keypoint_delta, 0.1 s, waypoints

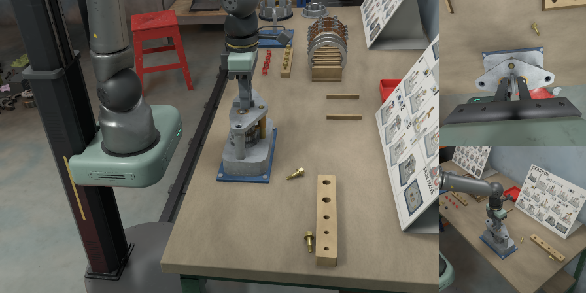R 14 498 938, 0 100 0, -18 0 -98, 20. Camera 638, -5 55 84, 100 9 0

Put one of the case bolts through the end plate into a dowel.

R500488499
